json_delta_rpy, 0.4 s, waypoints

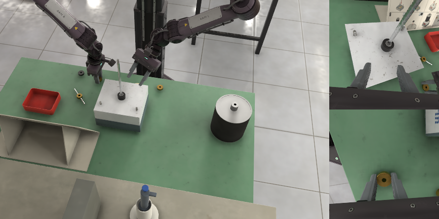R 330 -166 775, 0 0 -100, 100 -8 0, 27. L 429 47 931, 56 -40 -73, -36 -91 22, 52. Base. Camera 1376 309 2025, -59 -8 -80, -18 98 4

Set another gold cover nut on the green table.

{"right": {"position": {"x": -0.4, "y": -0.2, "z": -0.6}, "rotation": {"roll": 0.0, "pitch": 0.0, "yaw": 0.1}, "grip": 0.14}, "left": {"position": {"x": 44.4, "y": -33.2, "z": -4.8}, "rotation": {"roll": 8.4, "pitch": -12.4, "yaw": -13.5}}, "base": {"forward": -0.2, "left": -0.1, "turn_left": 0.0}}
